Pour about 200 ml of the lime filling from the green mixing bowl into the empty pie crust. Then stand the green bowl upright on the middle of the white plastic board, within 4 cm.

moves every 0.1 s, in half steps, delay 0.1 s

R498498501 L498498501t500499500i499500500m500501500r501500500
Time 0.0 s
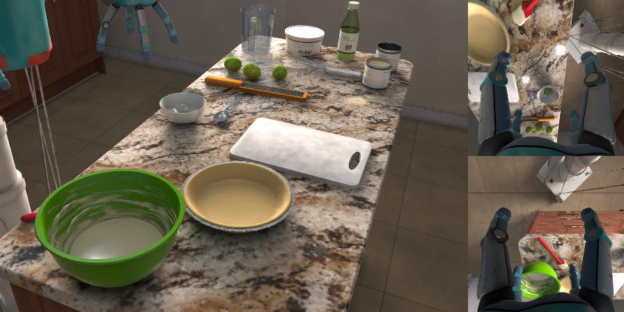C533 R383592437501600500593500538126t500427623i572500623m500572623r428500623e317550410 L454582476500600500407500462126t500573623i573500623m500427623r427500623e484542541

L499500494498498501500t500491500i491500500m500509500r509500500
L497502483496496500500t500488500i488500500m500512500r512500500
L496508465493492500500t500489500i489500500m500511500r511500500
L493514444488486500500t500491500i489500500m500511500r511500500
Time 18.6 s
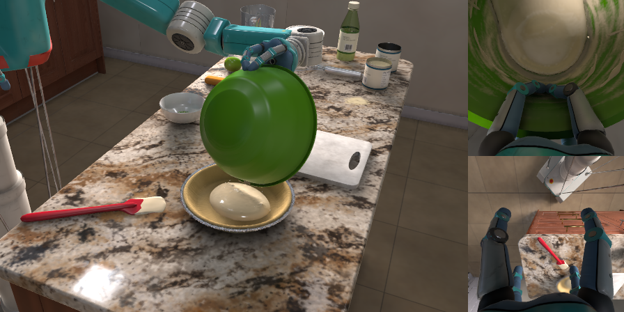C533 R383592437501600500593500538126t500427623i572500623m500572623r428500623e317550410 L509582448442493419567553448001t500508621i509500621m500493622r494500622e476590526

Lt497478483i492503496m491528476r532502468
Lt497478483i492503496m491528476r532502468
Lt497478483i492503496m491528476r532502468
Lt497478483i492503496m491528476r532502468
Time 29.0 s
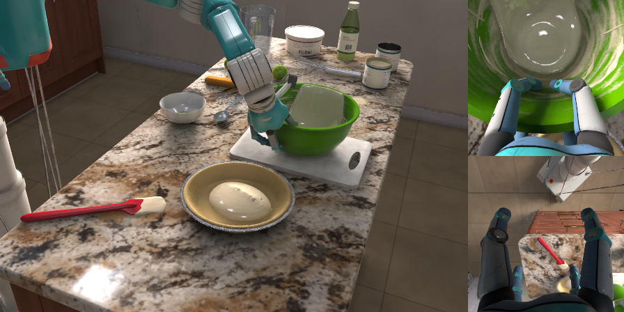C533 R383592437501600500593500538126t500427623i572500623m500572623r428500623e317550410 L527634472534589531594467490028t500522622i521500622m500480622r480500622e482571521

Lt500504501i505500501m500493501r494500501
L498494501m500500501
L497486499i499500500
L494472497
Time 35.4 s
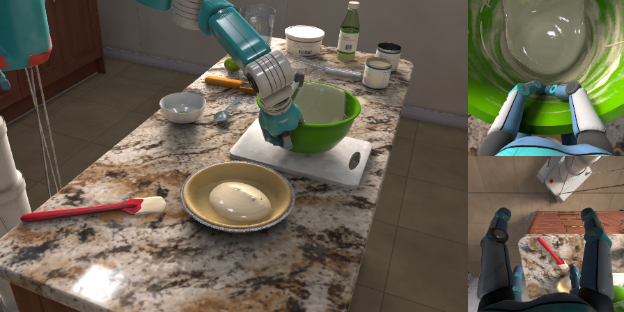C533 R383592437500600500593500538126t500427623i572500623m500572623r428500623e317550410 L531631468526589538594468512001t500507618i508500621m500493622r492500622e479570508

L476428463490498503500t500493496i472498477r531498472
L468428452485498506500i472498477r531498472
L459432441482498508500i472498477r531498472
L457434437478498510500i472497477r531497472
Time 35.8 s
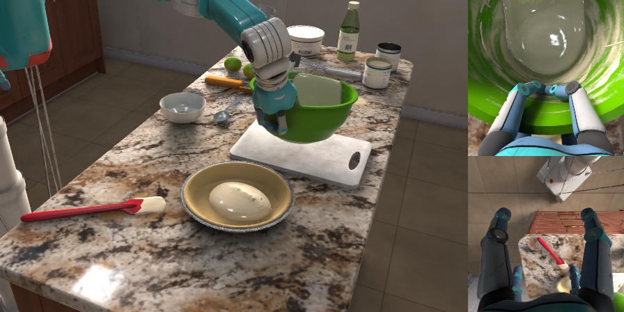C533 R383592437500600500593500538126t500427623i572500623m500572623r428500623e317550410 L525617459521594528595474517001t500507618i508500621m500493622r492500622e480564509

L456438433475498512500t500494497i472497477r531497472
L457444433473496513500i472497477r531497472
L456450435471496514500i472496476m499531472r532497471
L459454441469498514500i472496476m499532472r532496471
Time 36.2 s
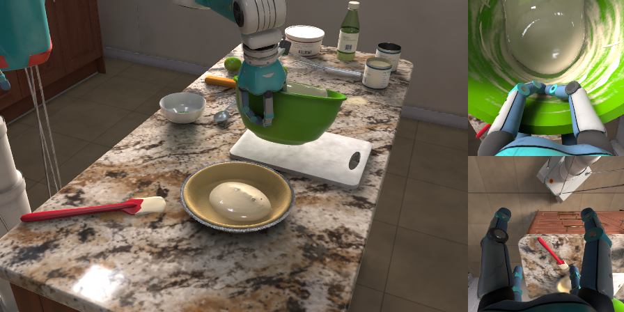C533 R383592437500600500593500538126t500427623i572500623m500572623r428500623e317550410 L515605443510599508597488523001t500507618i508500621m500493622r492500622e480560505

L462458446469498514500t500495497i472496476m499532472r532496471
L465462451470498513500i471496476r531496471
L468466456470498513500t500495498i471496476r532496471
L473468460469498514500t500496498i471495476r532496471
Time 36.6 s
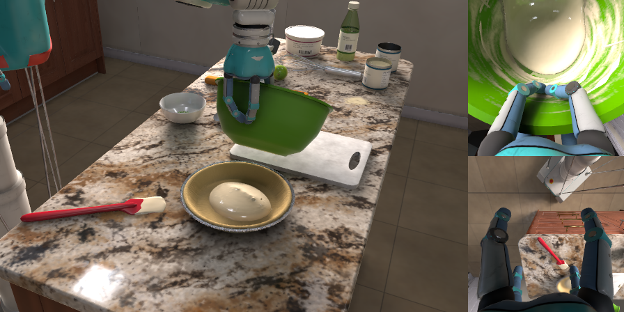C533 R383592437501600500593500538126t500427623i572500623m500572623r428500623e317550410 L507597431499599483597505525001t500507618i508500621m500493622r492500622e480559505

L476470466469498514500i471495476m499531472r532496471
L476470470469498514500i471495476m499532472r532496470
L479472475469498514500i471495475m499532471r532495470
L482474480468498512500t500497498i471495475m499532471r532495469
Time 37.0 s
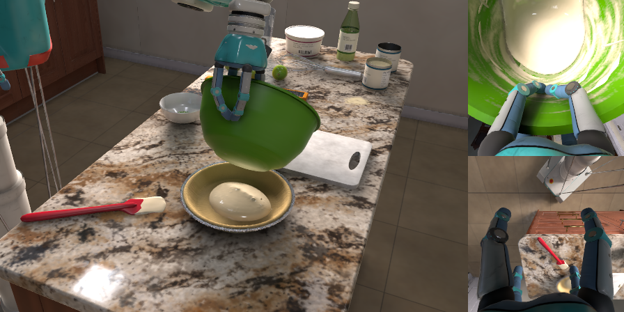C533 R383592437501600500593500538126t500427623i572500623m500572623r428500623e317550410 L501591422488591459595523523001t500507618i508500621m500493622r492500622e481561508

L485476486468498512500i471495475m499532471r532495469
L487476489469498514500t500497499i471495475m499532471r532495469e501534525
L489476493469498514500i471494475m499532472r532495470e499536526
L491478496468498512500t500498499i471494475m499532471r532495469e500532532
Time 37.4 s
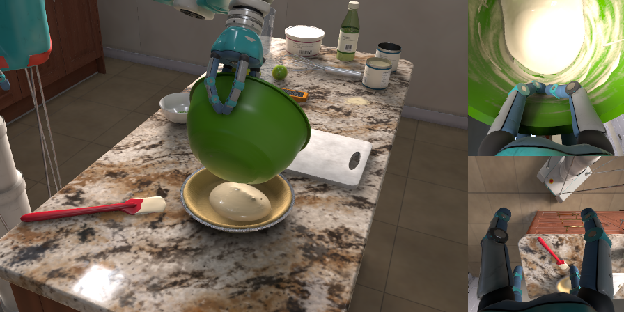C533 R383592437501600500593500538126t500427623i572500623m500572623r428500623e317550410 L498587419481578440592536517001t500508618i509500621m500493622r492500622e481567514

L494476501468498512500t500498499i471494475m499532471r532495469e499530535
L497476506469500514500i471494475m499532471r532495469e497532534
L498480508472500512500t500498500i471494475m499532471r532495469e497528527
L498484508477500509500t500499500i471494475m499532471r532495469
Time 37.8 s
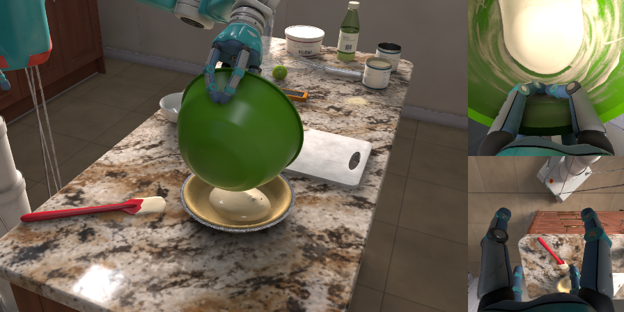C533 R383592437501600500593500538126t500427623i572500623m500572623r428500623e317550410 L497582418474559423587548508001t500508619i509500621m500493622r492500622e481574521

L498486508481500507500i471494474m499532471r532494468
L500490507487500505500i471494474m499532471r532494468
L500494504494500501500t500499500i470493474r532494468
L499494503i470493474r532494468
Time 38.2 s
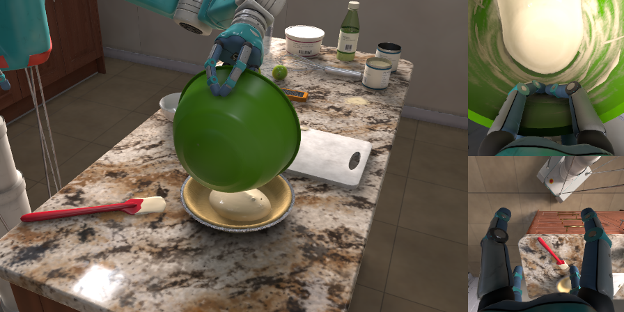C533 R383592437501600500593500538126t500427623i572500623m500572623r428500623e317550410 L497580419471545416584554500002t500508619i509500621m500493622r492500621e480579525

L497494502498500501500i470493474m499532470r532494468
Lt500500501i470493474m499532470r532494468
Li470493474m499532470r532494468
L499496503i470493474m499532470r532494468
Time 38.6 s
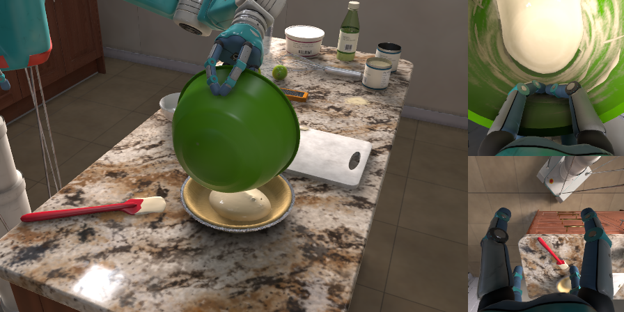C533 R383592437501600500593500538126t500427623i572500623m500572623r428500623e317550410 L497579419471544415584554499002t500508619i509500621m500493622r492500621e480580525

Li470493474m499532470r532494468
Li470493474m499532470r532494468
Li470493474m499532470r533493468
Li470492474m499532470r533493468
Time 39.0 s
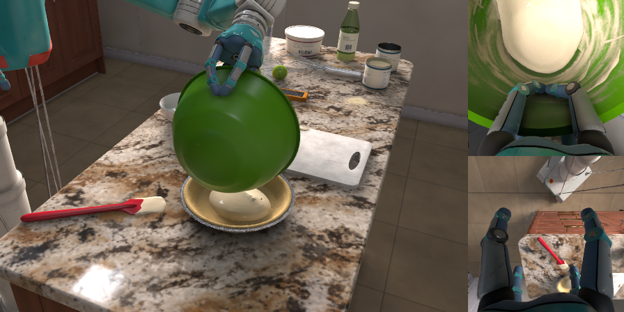C533 R383592437501600500593500538126t500427623i572500623m500572623r428500623e317550410 L497580419471544415584554500002t500508619i509500621m500493622r492500621e480580525

Li470492474m499532470r533493468
L501494509496500500500i470492473m499532470r533493467
L504490514492500502500i470492473m499532470r533493467
L507488524489500504500i470492474m499532470r533493468
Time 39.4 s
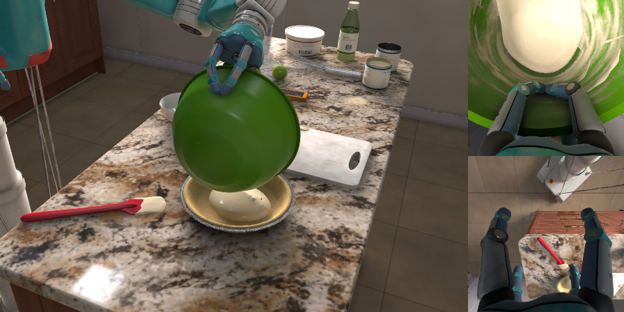C533 R383592437501600500593500538126t500427623i572500623m500572623r428500623e317550410 L497579419471543415584554499002t500508619i509500621m500493622r492500621e480580526

L511486531483498507500i470492474m499532470r533493468
L514486536477500509500t500487490i472500477m500530474r528500476
L514486540474500511500
L516488544472500512500
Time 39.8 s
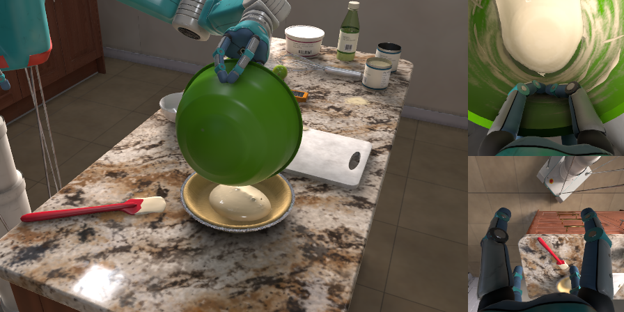C533 R383592437501600500593500538126t500427623i572500623m500572623r428500623e317550410 L500577426469528409580559491001t500507619i508500621m500493622r492500622e479585531

L513490543472500512500
L514492540472500512500t500489492r529500476
L514494540471500510500
L514498540472500512500
